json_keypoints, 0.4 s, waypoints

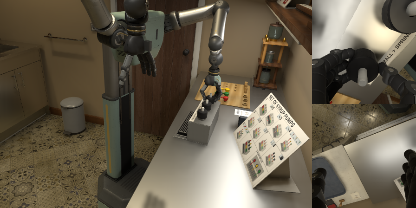R 449 -500 1320, 0 0 -100, 0 100 0, 126, tips 0 -75 145, 23 74 147, 0 74 147, -23 74 147. L 481 135 1018, 0 0 -100, -76 -65 0, 46, tips 0 31 144, 23 -24 146, 0 -33 147, -23 -26 146. Base. Camera 974 -1141 1626, -51 74 -44, 82 58 3
{"right": {"points": [449.5, -500.7, 1439.9, 449.3, -573.5, 1319.8, 449.3, -427.4, 1320.1], "thumb": [0.0, -75.3, 145.1], "index": [23.0, 73.6, 146.7], "middle": [0.0, 73.6, 146.7], "ring": [-23.0, 73.6, 146.7]}, "left": {"points": [481.4, 134.7, 1138.5, 456.2, 113.1, 1018.5, 506.4, 156.5, 1018.5], "thumb": [0.0, 30.9, 144.4], "index": [23.0, -24.0, 145.6], "middle": [0.0, -33.2, 146.7], "ring": [-23.0, -25.7, 145.8]}, "base": [0.0, 0.0, 0.000]}

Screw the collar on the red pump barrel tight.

{"right": {"points": [449.3, -500.3, 1440.1, 449.2, -573.2, 1320.0, 449.2, -427.1, 1320.2]}, "left": {"points": [481.7, 135.5, 1138.6, 456.4, 112.5, 1018.6, 506.6, 159.3, 1018.7], "thumb": [0.0, 32.0, 144.5], "index": [23.0, -25.0, 145.6], "middle": [0.0, -34.2, 146.8], "ring": [-23.0, -26.7, 145.8]}, "base": [0.1, 0.2, 0.001]}
